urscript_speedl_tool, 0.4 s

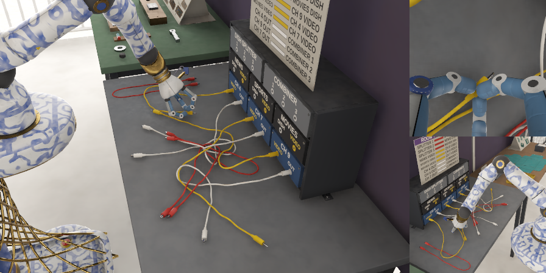R -62 790 1180, 53 84 -12, 23 -28 -93, 7, tips 0 -11 133, 6 4 127, -13 10 132. Base. Camera 1628, 0 60 80, 100 1 0

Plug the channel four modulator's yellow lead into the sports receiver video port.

speedl(in_tool([0.022, 0.025, -0.033, -0.03, 0.08, -0.02]), a=5)
rq_move(255)
set_thumb([0.000, -0.001, 0.005])
set_index([0.004, 0.003, 0.006])
set_middle([-0.003, 0.003, 0.004])
set_base([0.000, 0.000, 0.000])
